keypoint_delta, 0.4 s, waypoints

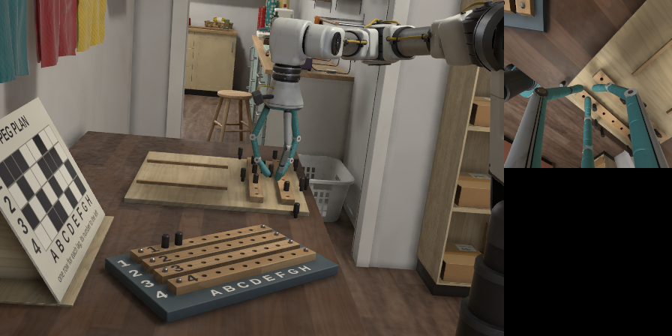R 85 369 1291, -1 100 0, -26 0 97, 21, tips 0 -17 200, 14 8 200, -15 8 200. Base. Camera 453, 2 27 96, 100 -9 0

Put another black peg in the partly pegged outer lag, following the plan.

R532528558503501498501500506t500501500i500500500m500500500 B500500500
